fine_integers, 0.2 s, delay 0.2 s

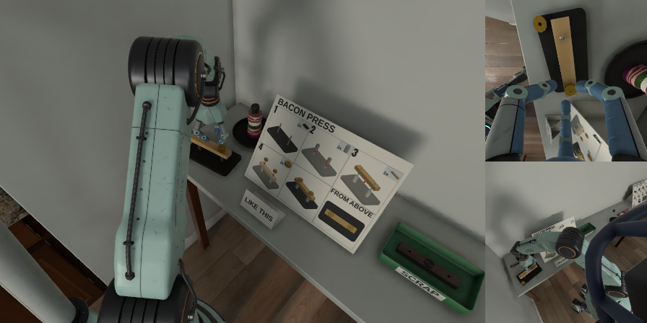R 524 203 122, 1 0 -100, 68 -74 0, 34, tips 0 -25 146, 20 13 146, -23 12 146. Base. Camera -71 -189 811, 59 29 -76, 43 -90 -1
52390,20343,12187,29260,11384,89,3428,0,-2540,14589,2020,1349,14576,-2271,1208,14616,0,0,0

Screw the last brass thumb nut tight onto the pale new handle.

51666,25401,11932,21227,23195,4,3741,0,-2693,14659,2266,1371,14653,-2307,1250,14626,-9,24,0
